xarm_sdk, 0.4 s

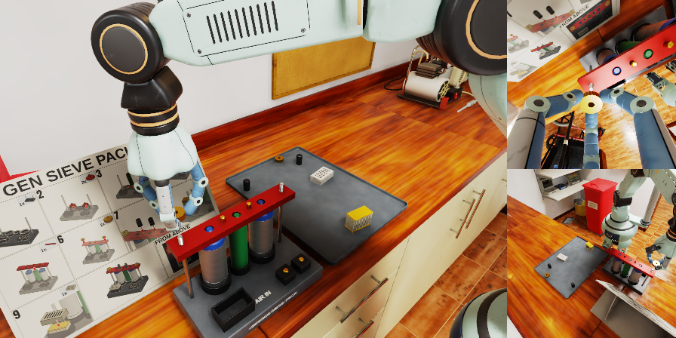R 457 385 245, 0 -1 -100, -91 -42 1, 24, tips 0 -21 146, 18 10 146, -16 9 146. Base. Camera 98 545 570, 62 -56 -55, -68 -73 -2
arm.set_servo_cartesian([456.5, 384.7, 245.0, 179.7, -0.5, -65.4])
arm.set_gripper_position(144)
arm.move_thumb(0.0, -20.7, 146.3)
arm.move_index(17.8, 10.2, 146.5)
arm.move_middle(-16.3, 9.2, 146.2)
base.move(0.0, 0.0, 0.0)

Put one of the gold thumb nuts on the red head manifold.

arm.set_servo_cartesian([456.7, 385.4, 242.0, 180.0, -0.3, -65.6])
arm.set_gripper_position(54)
arm.move_thumb(0.0, -7.7, 140.6)
arm.move_index(1.9, -0.5, 137.5)
arm.move_middle(-1.0, 0.7, 137.9)
base.move(-0.2, -0.1, 0.0)
